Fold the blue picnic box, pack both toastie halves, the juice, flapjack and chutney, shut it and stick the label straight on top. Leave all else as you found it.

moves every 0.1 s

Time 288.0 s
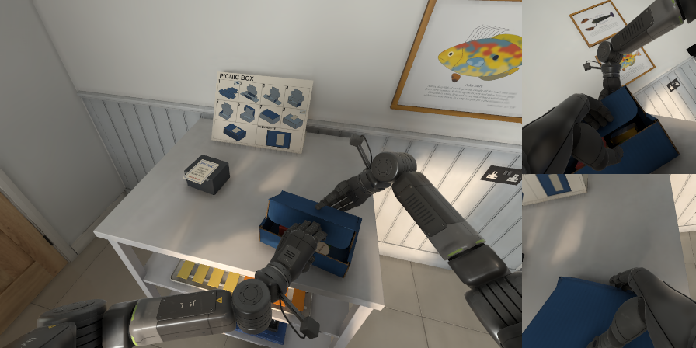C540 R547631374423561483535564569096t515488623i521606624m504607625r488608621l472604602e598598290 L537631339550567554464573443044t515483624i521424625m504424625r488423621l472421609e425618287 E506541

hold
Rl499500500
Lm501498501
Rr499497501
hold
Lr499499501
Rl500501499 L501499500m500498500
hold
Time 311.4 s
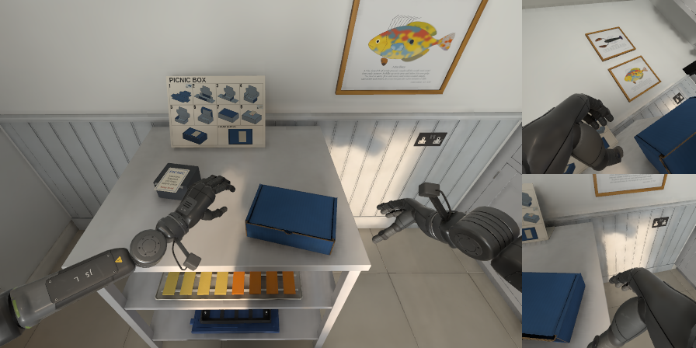C540 R578625353443579522545508589096t515488623i521606624m504607625r487607621l472604602e631590250 L479619368550557565470582451044t515483624i521424625m504423626r487423621l472421609e389600275 E506541

hold
hold
hold
hold
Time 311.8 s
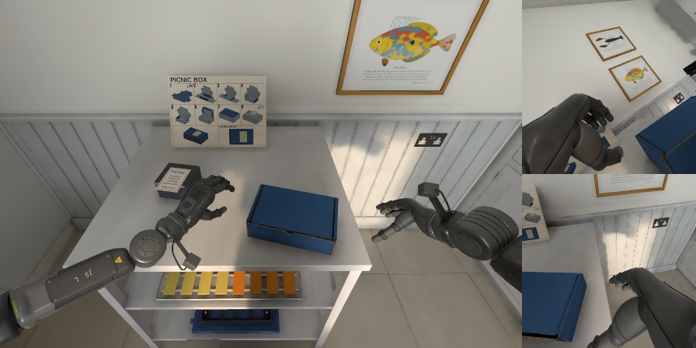C540 R578624353443579522545508589096t515488623i521606624m504607625r487607621l472604602e632591250 L480619368550557565470582451044t515483624i521424625m504423626r487423621l472421609e390600275 E506541

hold
hold
hold
hold
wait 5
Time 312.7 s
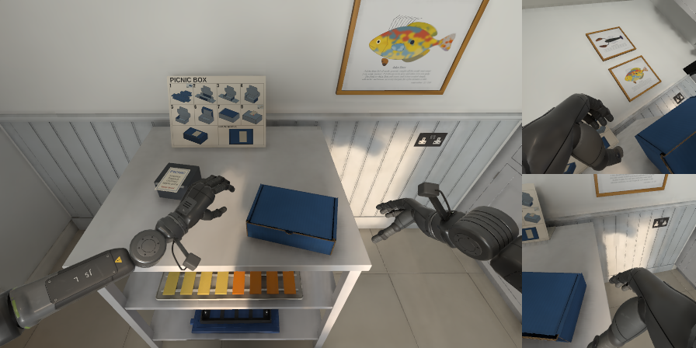C540 R578624353443579522545508589096t515488623i521606624m504607625r487607621l472604602e631591250 L479619368550557565470582451044t515483624i521424625m504423626r487423621l472421609e389600274 E506541

hold
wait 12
L479506506502495500500t500498500i500502500m500503500r500502500l500501500
L459513513503490500500t500492500i500505500m500505500r500508500l500507500e496505484
L447518517504487500500t500490500m500505500r500510500l500510500e494503484
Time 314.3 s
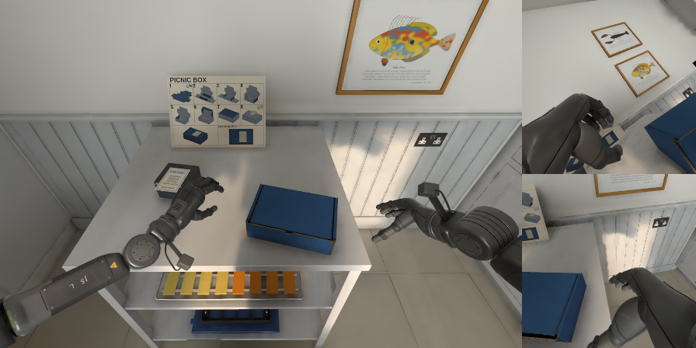C540 R578624353443579522545508589096t515488623i521606624m504607625r487607621l472604602e631591250 L472622370546556569473583450040t515481624i521426625m504426626r487426621l472424610e388601271 E506541

L447517518505487500500t500496500i500505500m500505500r500505500l501504500e495499490
L447518518505487500500t500497500i500505500m500505500r500503500l501503500e496499494
L447518518505487500500t500501500i500501500m500501500
L448519518504486500500t501490498i500504499m500502499
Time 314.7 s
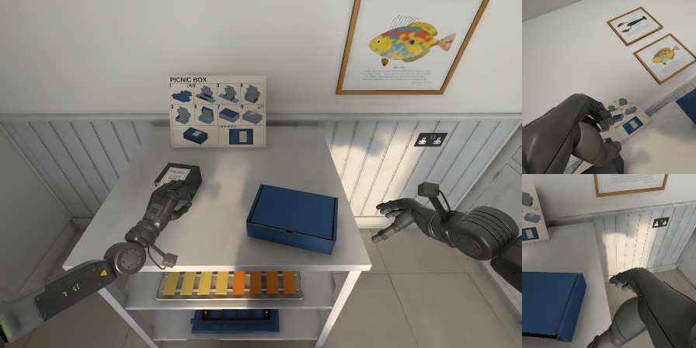C540 R578624353443579522545508589096t515488623i521606624m504607625r487607621l472604602e632591250 L448630378531551580483586452028t515475624i521431625m504431625r487433621l473430610e387601268 E506541

L448518518504486500500t500499500i500502500m500502500
L448518518505486500500t500495499i500503499m500503499
L452516517505488500500t501487496i500508498m500505499
L468510511503492500500t500498500i500501500m500501500
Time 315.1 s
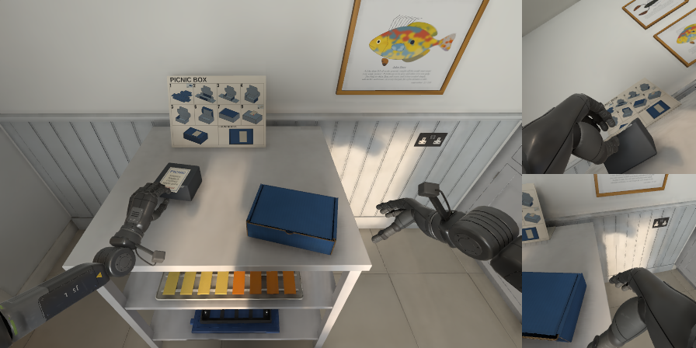C540 R578624353443579522545508589096t515488623i521606624m504607625r487607621l472604602e632591250 L430636385518546587491589455017t516467623i521436624m504435624r487433621l473431610e389603269 E506541

L486504505501496500500t500494499i500503500m500502500
Lt499510503i500495502m500498501
hold
hold
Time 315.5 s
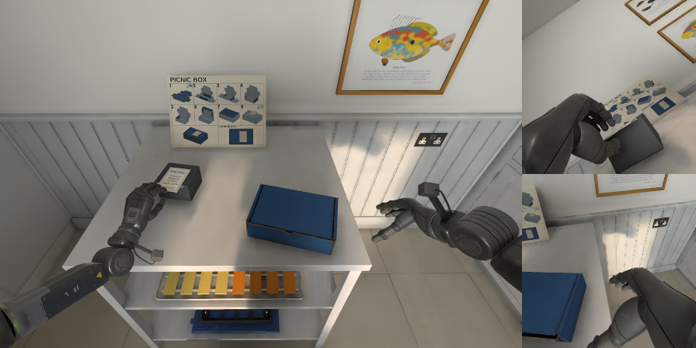C540 R578624353443579522545508589096t515488623i521606624m504607625r487607621l472604602e632591250 L426637386515545588492589455022t515471624i521434626m504434625r487433621l473431610e389603269 E506541

Li500499500
hold
L501499503
L503500511
L504500517499499500500
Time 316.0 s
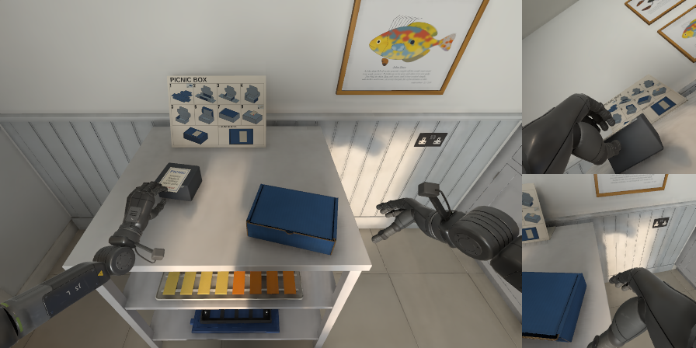C540 R578624353443579522545508589096t515488623i521606624m504607625r487607621l472604602e632591250 L426637387515545588492589455024t515473625i521434626m504434625r487433621l473431610e390604271 E506541

L504500517
L503499515
L503500513
L502500510
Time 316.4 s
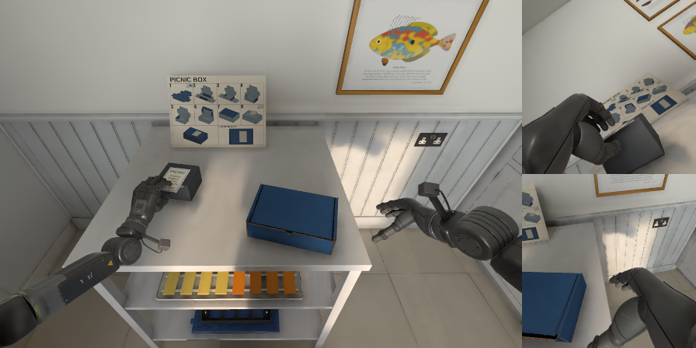C540 R578624353443579522545508589096t515488623i521606624m504607625r487607621l472604602e631591250 L428638394515546588493589455024t515473625i521434626m504434625r487433621l473431610e394605275 E506541

L501500505
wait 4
L499499499
hold
hold
L499500499
